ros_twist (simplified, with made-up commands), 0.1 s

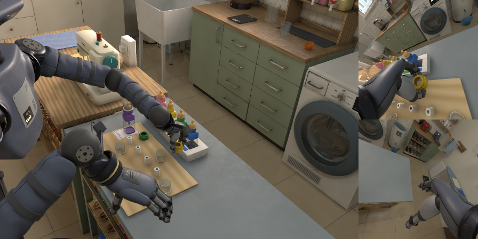R 474 -386 378, 0 0 -100, 100 0 0, 96, tips 15 -12 123, 21 106 124, 4 106 125, -13 107 122, -28 104 102. L 598 130 139, 1 0 -100, -57 -82 0, 39, tips 15 -18 124, 23 -72 125, 6 -72 125, -9 -40 60, -21 -40 54. Base. Camera 507 -902 987, 7 82 -57, 100 -6 4

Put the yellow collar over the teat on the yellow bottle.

right_twist: {linear: {x: 0.000, y: 0.000, z: 0.000}, angular: {x: 0.00, y: 0.00, z: 0.00}}
right_gripper: {position: 0.096}
right_thumb: {thumb_x: 0.000, thumb_y: 0.000, thumb_z: 0.000}
right_index: {index_x: 0.000, index_y: 0.000, index_z: 0.000}
right_middle: {middle_x: 0.000, middle_y: 0.000, middle_z: 0.000}
right_ring: {ring_x: 0.000, ring_y: 0.000, ring_z: 0.000}
right_little: {little_x: 0.000, little_y: 0.000, little_z: 0.000}
left_twist: {linear: {x: -0.007, y: 0.222, z: 0.097}, angular: {x: 0.05, y: 0.04, z: 1.22}}
left_gripper: {position: 0.024}
left_thumb: {thumb_x: 0.000, thumb_y: 0.000, thumb_z: 0.000}
left_index: {index_x: 0.000, index_y: 0.000, index_z: 0.000}
left_middle: {middle_x: 0.000, middle_y: 0.000, middle_z: 0.000}
left_ring: {ring_x: 0.000, ring_y: 0.000, ring_z: 0.000}
left_little: {little_x: 0.000, little_y: 0.000, little_z: 0.000}
cmd_vel: {linear: {x: 0.000, y: 0.000}, angular: {z: 0.00}}
